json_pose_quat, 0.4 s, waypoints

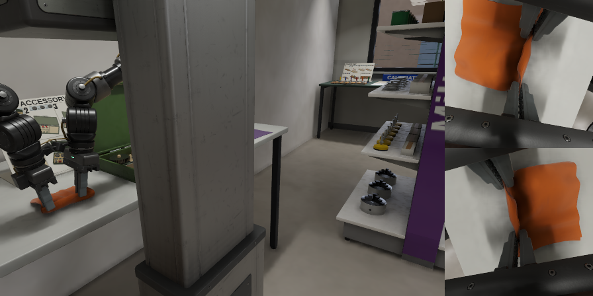R 395 -37 30, 5 16 -99, 100 2 5, 6. L 391 54 30, 5 -16 -99, -100 -2 -5, 4. Base. Camera -398 311 391, 58 -75 -30, -80 -61 -2
{"right": {"position": [0.395, -0.037, 0.030], "rotation": [0.038, -0.696, -0.713, -0.074], "gripper": 0.006}, "left": {"position": [0.391, 0.054, 0.030], "rotation": [0.038, 0.709, -0.700, 0.074], "gripper": 0.004}, "base": [0.000, 0.000, 0.000]}

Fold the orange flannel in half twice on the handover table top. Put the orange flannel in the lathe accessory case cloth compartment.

{"right": {"position": [0.406, -0.039, 0.069], "rotation": [0.038, -0.696, -0.713, -0.073], "gripper": 0.007}, "left": {"position": [0.403, 0.052, 0.069], "rotation": [0.038, 0.709, -0.700, 0.073], "gripper": 0.001}}
